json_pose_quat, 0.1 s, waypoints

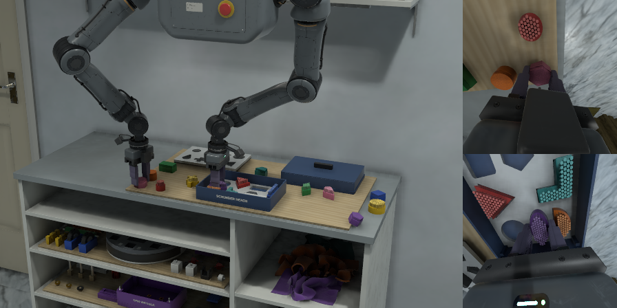R 173 83 43, 0 0 -100, -100 0 0, 35. L 119 359 35, 0 0 -100, -94 33 0, 41. Base. Camera -1766 -760 928, 87 36 -34, 38 -92 1
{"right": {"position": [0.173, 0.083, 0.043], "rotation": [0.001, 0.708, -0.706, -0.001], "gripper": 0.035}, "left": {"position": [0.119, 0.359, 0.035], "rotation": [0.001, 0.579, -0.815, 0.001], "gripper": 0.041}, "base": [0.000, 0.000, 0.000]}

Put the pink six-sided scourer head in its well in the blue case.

{"right": {"position": [0.173, 0.083, 0.039], "rotation": [0.000, 0.713, -0.701, -0.002], "gripper": 0.025}, "left": {"position": [0.120, 0.359, 0.036], "rotation": [0.001, 0.585, -0.811, 0.001], "gripper": 0.002}}
